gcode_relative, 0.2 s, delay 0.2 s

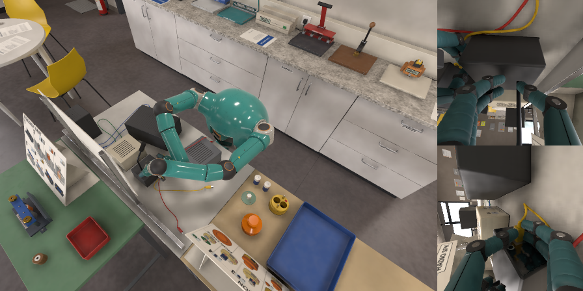R 494 -185 917, -5 -88 -47, -11 47 -88, 5, tips 0 5 138, 12 26 146, -12 27 146. L 592 -168 952, -6 -62 -78, 100 -8 -1, 19, tips 0 19 146, 12 -16 146, -12 -18 146. Base. Camera 860 431 1931, -50 -32 -81, -57 82 3

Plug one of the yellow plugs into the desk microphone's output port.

T1 G91 G1 X0.4 Y-0.5 Z-0.3 A0.0 B0.0 C0.0 S0.0
T2 G91 G1 X0.0 Y0.0 Z0.0 A0.0 B0.0 C0.0 S24.7
T2 M100 (index) 0.0 -1.9 1.0
